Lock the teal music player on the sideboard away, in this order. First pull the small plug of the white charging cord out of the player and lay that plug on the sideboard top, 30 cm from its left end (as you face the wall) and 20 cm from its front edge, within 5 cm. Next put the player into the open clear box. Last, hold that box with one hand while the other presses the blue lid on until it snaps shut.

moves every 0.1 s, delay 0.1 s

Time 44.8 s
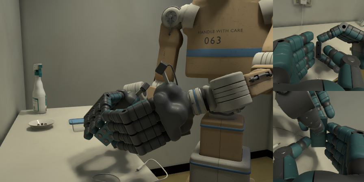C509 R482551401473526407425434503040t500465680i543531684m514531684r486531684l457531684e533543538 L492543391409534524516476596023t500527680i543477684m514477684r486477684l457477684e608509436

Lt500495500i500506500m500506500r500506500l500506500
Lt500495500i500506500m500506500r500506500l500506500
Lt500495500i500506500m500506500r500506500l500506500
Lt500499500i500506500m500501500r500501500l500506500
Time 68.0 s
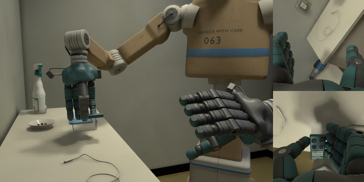C509 R451552461507599487467514593041t500464680i543530683m514530683r486530683l457530683e474506545 L538548384405529490514572568156t500596680i543408684m514408684r486408684l457408684e642538462

R485500546506500504500 L517501501517493499500
R487500542506499503500 L518501501516493499500
R489500536505499502500 L518501501516493499500
R493499526504500502500 L518501501517493499500
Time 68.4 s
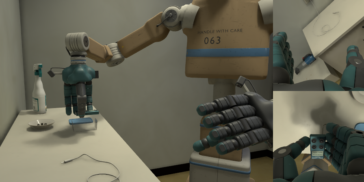C509 R444554481502600496466505594041t500464680i543530683m514530683r486530683l457530683e471497561 L545549384407533487507552585156t500597680i543406684m514406684r486406684l457406684e647540464

R496498517503500501500 L517501501517493498500
R498498508 L516502500515494499500
L514501500512495499500
L510500501509496499500
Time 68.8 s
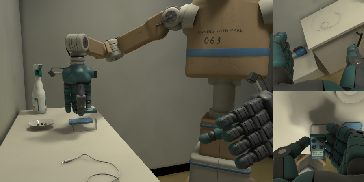C509 R442554489500600500465500594041t500464680i543530683m514530683r486530683l457530683e470492566 L552550384409539487498529596156t500597680i543406684m514406684r486406684l457406684e652540464

L506498501505498500500
L504499501502499500500
hold
hold
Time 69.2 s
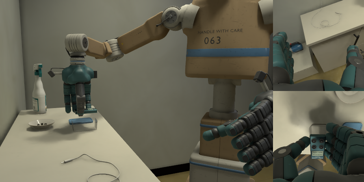C509 R441554489501600500465500594041t500464680i543530683m514530683r486530683l457530683e470492566 L555551384410541487494519598156t500597680i543406684m514406684r486406684l457406684e654540464

hold
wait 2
R501498501 L500499499
hold
L501499500
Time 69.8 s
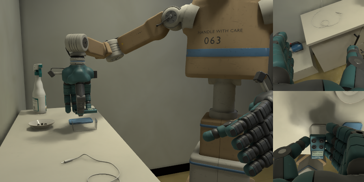C509 R441554489500600500465500594041t500464680i543530683m514530683r486530683l457530683e470492566 L555551384410541486494520598156t500597680i543406684m514406684r486406684l457406684e654540464

hold
hold
R500501501
R498504502
R496508502
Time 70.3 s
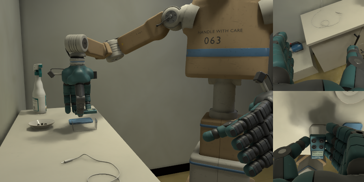C509 R441555489501600500465500594041t500464680i543530683m514530683r486530683l457530683e470492566 L555551384410541486494520598156t500597680i543406684m514406684r486406684l457406684e654540464

R496510502
R498509501
R500506501
R501503501
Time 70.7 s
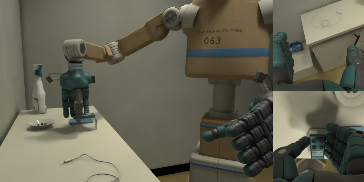C509 R439560489501600500465500594041t500464680i543530683m514530683r486530683l457530683e471496565 L555551384410541486494520598156t500597680i543406684m514406684r486406684l457406684e654540464

R501501501500501501500t500508498i500496499m500495499r500495499l500495499
Rt500503500i500498500m500498500r500498500l500498500
Rt500499500i500501500m500501500r500501500l500501500
Rt500499500i500501500m500501500r500501500l500501500
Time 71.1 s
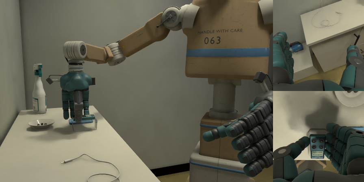C509 R439561489500600500466500594042t500463680i543530684m514530684r486530684l457530684e472497565 L555551384410541486494520598156t500597680i543406684m514406684r486406684l457406684e654540464

Rt500498500i500502500m500502500r500502500l500502500
Rt500498500i500503500m500503500r500503500l500503500
Rt500497500i500505500m500505500r500505500l500505500
Rt500498500i500505500m500505500r500505500l500505500
